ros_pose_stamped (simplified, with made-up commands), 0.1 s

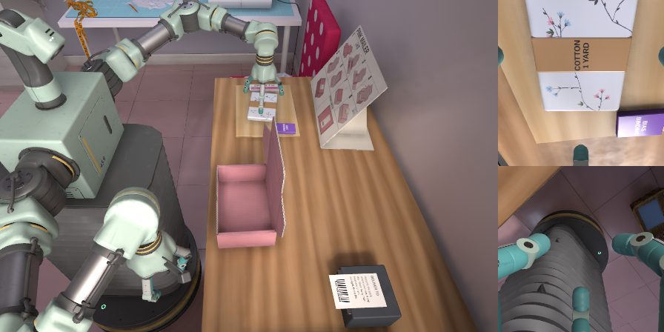R 314 -330 917, -1 0 -100, -91 -42 0, 64, tips 0 -40 147, 34 20 147, -35 20 146. L 549 390 868, 1 0 -100, 91 41 0, 142, tips 0 81 146, 70 -40 146, -70 -41 146. Base. Camera 502 -603 1586, 0 66 -75, 100 2 1
right_pose: {position: {x: 0.3141, y: -0.3301, z: 0.9172}, orientation: {x: 0.844, y: -0.537, z: -0.003, w: 0.001}}
right_gripper: {position: 0.0642}
right_thumb: {thumb_x: 0.0000, thumb_y: -0.0398, thumb_z: 0.1466}
right_index: {index_x: 0.0345, index_y: 0.0202, index_z: 0.1468}
right_middle: {middle_x: -0.0351, middle_y: 0.0200, middle_z: 0.1464}
left_pose: {position: {x: 0.5486, y: 0.3897, z: 0.8684}, orientation: {x: 0.541, y: 0.841, z: 0.001, w: 0.003}}
left_gripper: {position: 0.1421}
left_thumb: {thumb_x: 0.0000, thumb_y: 0.0811, thumb_z: 0.1464}
left_index: {index_x: 0.0701, index_y: -0.0404, index_z: 0.1464}
left_middle: {middle_x: -0.0701, middle_y: -0.0406, middle_z: 0.1464}
base: {forward: 0.0000, left: 0.0000, turn_left: 0.000}

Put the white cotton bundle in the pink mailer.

right_pose: {position: {x: 0.3142, y: -0.3301, z: 0.9172}, orientation: {x: 0.844, y: -0.537, z: -0.003, w: 0.001}}
right_gripper: {position: 0.0643}
right_thumb: {thumb_x: 0.0000, thumb_y: -0.0400, thumb_z: 0.1466}
right_index: {index_x: 0.0351, index_y: 0.0200, index_z: 0.1468}
right_middle: {middle_x: -0.0350, middle_y: 0.0201, middle_z: 0.1465}
left_pose: {position: {x: 0.5491, y: 0.3918, z: 0.8561}, orientation: {x: 0.541, y: 0.841, z: 0.001, w: 0.002}}
left_thumb: {thumb_x: 0.0000, thumb_y: 0.0806, thumb_z: 0.1460}
left_index: {index_x: 0.0705, index_y: -0.0405, index_z: 0.1462}
left_middle: {middle_x: -0.0705, middle_y: -0.0402, middle_z: 0.1463}
base: {forward: 0.0001, left: 0.0001, turn_left: 0.000}
